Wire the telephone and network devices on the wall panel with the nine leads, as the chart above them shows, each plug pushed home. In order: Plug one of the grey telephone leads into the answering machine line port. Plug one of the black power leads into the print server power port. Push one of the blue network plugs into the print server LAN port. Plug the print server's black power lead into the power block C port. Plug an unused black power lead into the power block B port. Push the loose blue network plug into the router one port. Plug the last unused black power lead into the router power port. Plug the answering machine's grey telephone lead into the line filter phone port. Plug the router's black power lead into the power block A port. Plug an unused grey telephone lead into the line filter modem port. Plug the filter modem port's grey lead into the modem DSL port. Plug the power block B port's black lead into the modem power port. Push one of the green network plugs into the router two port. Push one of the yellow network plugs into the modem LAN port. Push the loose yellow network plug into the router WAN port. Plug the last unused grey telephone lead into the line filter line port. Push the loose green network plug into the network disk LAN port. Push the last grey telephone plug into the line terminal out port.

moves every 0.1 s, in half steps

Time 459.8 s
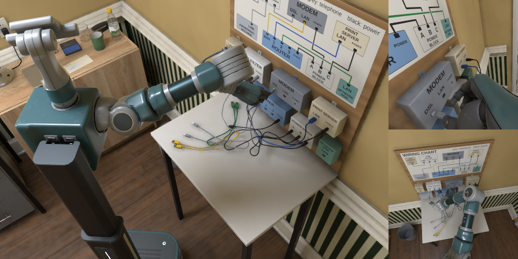C550 R551743501566558548564490424010t515530624i515566626m506543574r490540566l479539560e514661443

R513512510502502510500
R516514512503504512500
R515514511503504512500
R515514511500502513500
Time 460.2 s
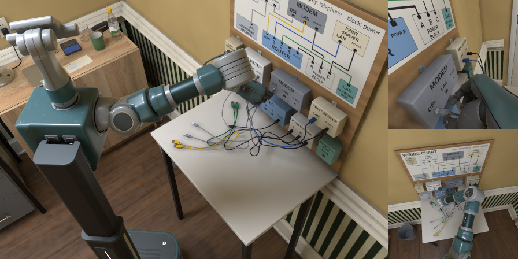C550 R555747504562563547563497422010t515530624i515566626m506543574r490540566l479539560e515663443

R515514511501502512500
R511510510501502507500
R505506504
R500502500
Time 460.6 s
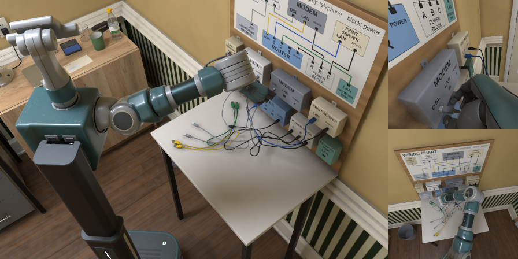C550 R557749506559566546562500421010t515530624i515566626m506543574r490540566l479539560e515665443

hold
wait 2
Rt500502500i500498500
Rt500505500i500496500
hold
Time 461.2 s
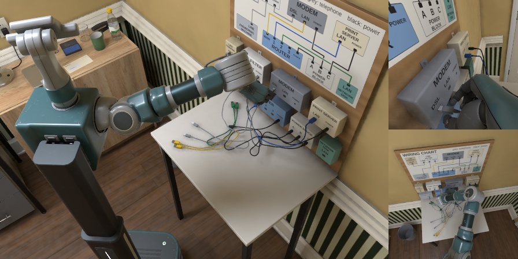C550 R557750506559566546562500421008t515531624i515564626m506543574r490540566l479539560e515665443

Rt500504500i501496500
Rt500504500i501496500
Rt500504500i501496500
Rt500502500i500495500
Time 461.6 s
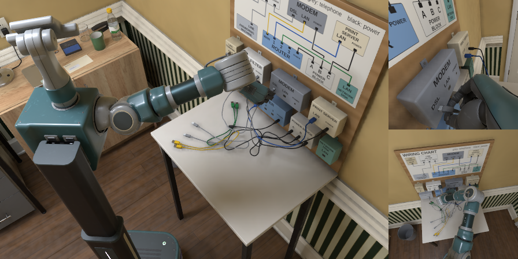C550 R557750506559566546562500421002t515535624i516560626m506543574r490540566l479539560e515665443

Rt500503499i500496499r500500499l500500499
R498498499t501510496i502490496m500500497r500500497l500501498
Rt502517494i503484493l501500497
Ri503483493m500500497r500500497l501501497
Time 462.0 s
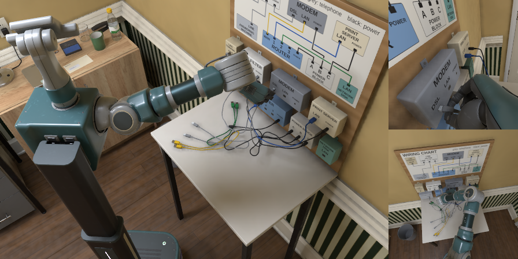C550 R557750506559566546562500421000t515537624i517559625m506544572r490540564l479539558e515665443

Rt501516494m500500497r500500497
Rm500500497r500500497l501500498
Rm500500497r500500497l500500498
Rm500500497r500500497l500500498
hold
Rm500500497r500501497l500501498
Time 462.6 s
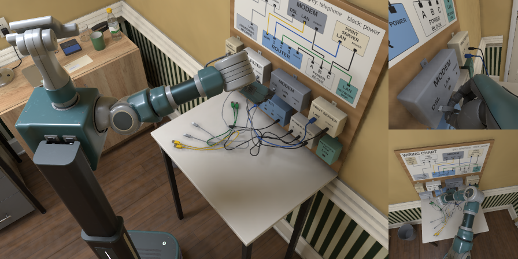C550 R557750506559566546562500421000t515537624i517558625m506544567r491540559l479540554e515665443

hold
R497496501m500500497l500501498
R496494505
Rt502515495m500501498r499501499l500501499
hold
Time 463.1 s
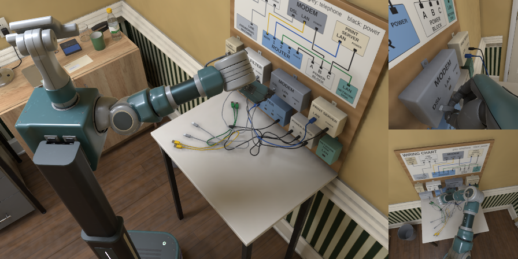C550 R557749506559566546562500421000t515537624i517559625m507544564r491541557l478541552e515665444

hold
R500498504t502516494r500502499
R502498505
hold
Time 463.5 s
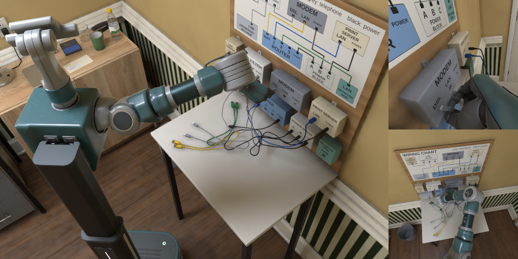C550 R557749506559566546562500421000t515537624i517559625m507545563r490543556l478542551e515666444

hold
R502498505
R503498508
R503498508
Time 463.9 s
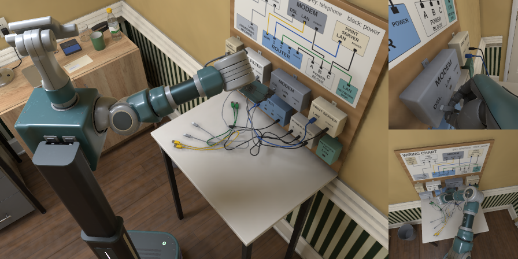C550 R557749507559566546562500421000t515537624i517559625m507545563r490543556l478542551e515666444

hold
hold
R505498509
R506498510
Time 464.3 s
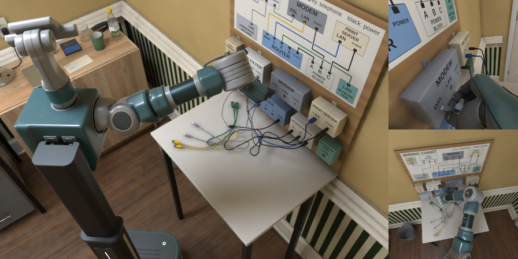C550 R558749507559566546561500421000t514538624i517559625m507545563r490543556l478542551e515666444

hold
Rt505515495
hold
hold
R506498511
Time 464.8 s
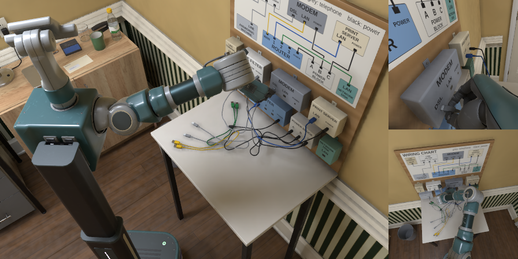C550 R558749507559566546562500421000t514538624i517559625m507545563r490543556l478542551e515666444

R507498514
hold
hold
hold
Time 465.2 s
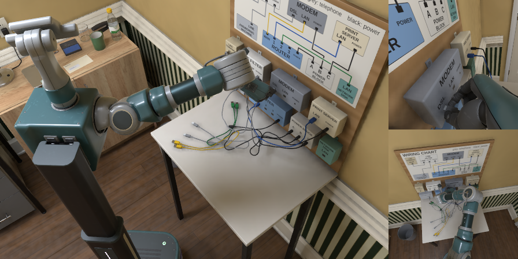C550 R559749508559566546562500421000t516538624i517559625m507545563r490543556l478542551e515666445

hold
R501496507t503518493i503479492
R502496510t504528487i505470485
R503496512t504530485i505468483
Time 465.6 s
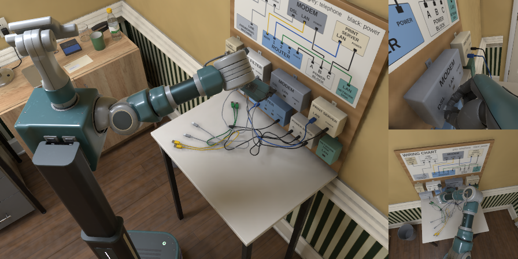C550 R559749508559566546561500421000t516538624i518559626m507545563r490543556l478542551e515666445

R506496516i504466482
Ri506467483
R503500512t506528486
hold
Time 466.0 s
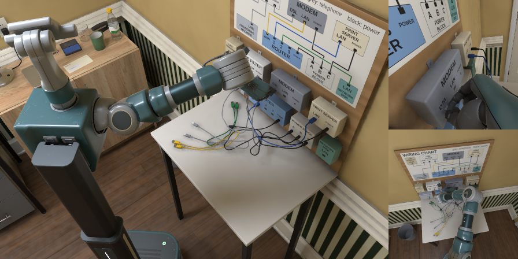C550 R559749508560566546561500421000t515539623i516560625m507545563r490543556l478542551e515666446

hold
R505500518
R508500521
R508500521
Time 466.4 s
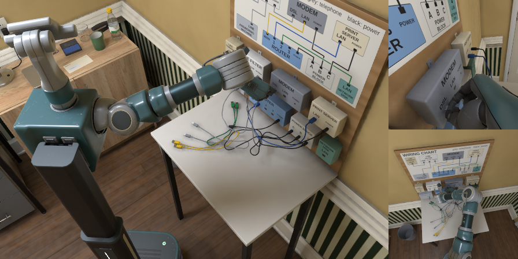C550 R559749509560566545561499421000t515540623i516560626m507545563r490543556l478542551e515666447

Rt504529486
hold
hold
hold
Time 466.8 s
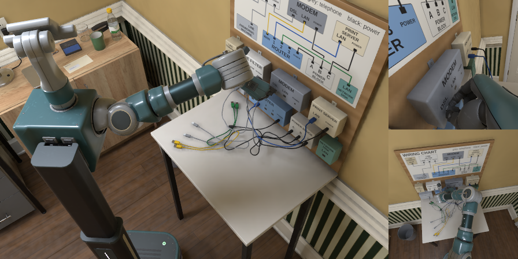C550 R559749509560566545561499421000t514540623i515560626m507545563r490543556l478542551e515666447

R503500508
R501500498t503521491i505475489
R499500497t501507497i501491497
Rt500500499i500501500
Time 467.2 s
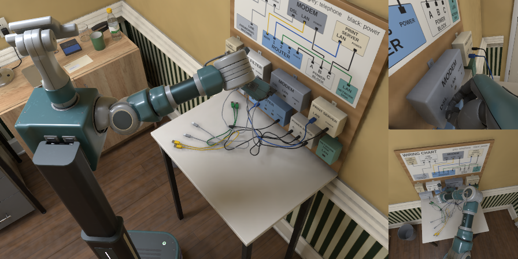C550 R559749509559566546562500421000t514539623i515561626m507545563r490543556l478542551e515666445

Rt500499500i500501500
Rt500499500i500502500
Rt500498500i500502500
Rt500497500i499503500
hold
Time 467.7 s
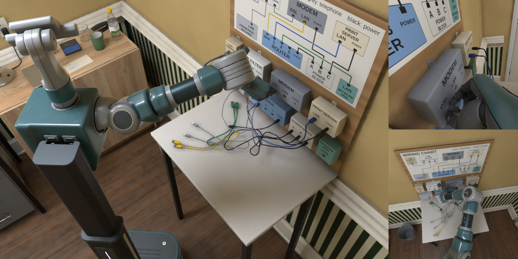C550 R559749509559566546562500421003t514536623i515564626m507545563r490543556l478542551e515666445

R499500497
R496500494i500503500
R494500490
R491502487t500498500i500501500m500500502r500499501l500499501
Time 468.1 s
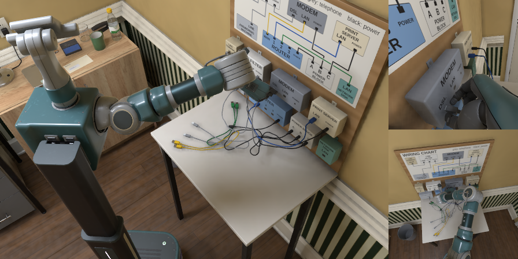C550 R559749508559566546562500421006t514535623i515566626m507545563r490543556l478542551e515666444

R489500486t501497501i500497500m500498504r500499502l500500503
Rm500499503r500498506l501498505
R494498495m500500502
Rt500499500m500502505r500499503l500500503
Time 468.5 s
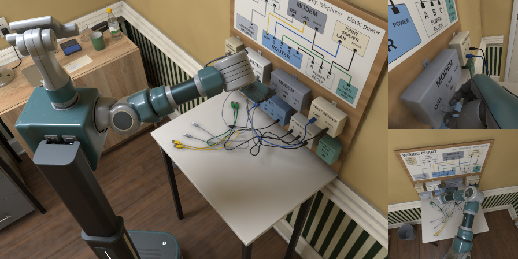C550 R558749507559566547562500421007t515532624i515564626m507544566r490541561l479540556e515666443

Rt500504500i501494500m500500508r500499505l500499504
hold
Ri501494500
Rt500499500i500494500
